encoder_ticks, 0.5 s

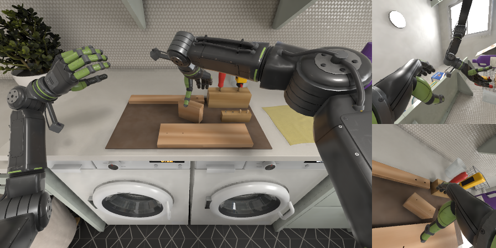R joints 109 4 -104 62 75 -85 82, 628 -28 125, 0 -4 -100, 91 -42 1, 96, tips 15 -25 116, 21 117 117, 4 118 118, -13 119 114, -28 116 93. L joints 43 31 6 82 131 -75 -108, 541 237 259, 66 -76 0, 55 49 -68, 73, tips 15 -4 124, 21 -90 125, 4 -94 125, -12 -94 122, -27 -94 107. Torso joints 460. Base. Head 0 41. Camera 110 3 438, 75 0 -66, 0 -100 0
3292,2097,868,2758,2900,1086,2985,96,15,-25,116,21,117,117,4,118,118,-13,119,114,-28,116,93,2540,2396,2115,2981,3541,1191,823,73,15,-4,124,21,-90,125,4,-94,125,-12,-94,122,-27,-94,107,460,0,0,2048,2047,2517

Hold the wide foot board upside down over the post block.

3335,2339,877,3118,2887,1168,2928,96,15,-25,116,21,113,119,4,114,121,-13,115,117,-28,112,96,2392,2454,2103,3216,3444,1474,1057,45,15,-17,124,21,-76,125,4,-77,125,-12,-79,122,-28,-80,109,460,0,0,2048,2046,2517
